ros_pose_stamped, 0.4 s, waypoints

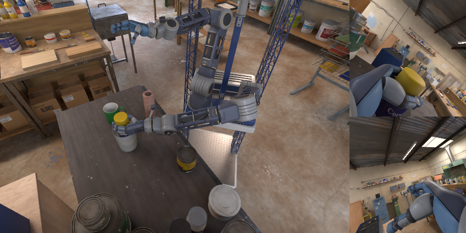R 440 -462 460, 92 -35 -16, -26 -88 39, 81, tips 13 -10 103, 18 89 104, 3 90 105, -11 90 102. L 649 -444 176, -35 -94 -1, -94 35 0, 50, tips 12 -7 104, 17 -69 105, 3 -69 105, -11 -70 102. Camera 1144 -76 803, -67 -16 -73, -24 97 0
right_pose: {position: {x: 0.4401, y: -0.4624, z: 0.4603}, orientation: {x: 0.763, y: 0.019, z: 0.599, w: 0.241}}
right_gripper: {position: 0.0806}
right_thumb: {thumb_x: 0.0125, thumb_y: -0.0103, thumb_z: 0.1033}
right_index: {index_x: 0.0178, index_y: 0.0890, index_z: 0.1043}
right_middle: {middle_x: 0.0033, middle_y: 0.0896, middle_z: 0.1053}
right_ring: {ring_x: -0.0106, ring_y: 0.0899, ring_z: 0.1022}
left_pose: {position: {x: 0.6491, y: -0.4435, z: 0.1762}, orientation: {x: 0.406, y: -0.584, z: 0.401, w: 0.578}}
left_gripper: {position: 0.0500}
left_thumb: {thumb_x: 0.0123, thumb_y: -0.0066, thumb_z: 0.1042}
left_index: {index_x: 0.0169, index_y: -0.0695, index_z: 0.1046}
left_middle: {middle_x: 0.0030, middle_y: -0.0689, middle_z: 0.1051}
left_ring: {ring_x: -0.0112, ring_y: -0.0704, ring_z: 0.1021}

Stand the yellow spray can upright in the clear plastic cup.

right_pose: {position: {x: 0.4396, y: -0.4615, z: 0.4605}, orientation: {x: 0.763, y: 0.019, z: 0.600, w: 0.242}}
left_pose: {position: {x: 0.6492, y: -0.4431, z: 0.1757}, orientation: {x: 0.409, y: -0.584, z: 0.399, w: 0.577}}
left_gripper: {position: 0.0361}
left_thumb: {thumb_x: 0.0132, thumb_y: -0.0246, thumb_z: 0.1027}
left_index: {index_x: 0.0171, index_y: -0.0584, index_z: 0.1042}
left_middle: {middle_x: 0.0037, middle_y: -0.0614, middle_z: 0.1036}
left_ring: {ring_x: -0.0111, ring_y: -0.0664, ring_z: 0.1016}
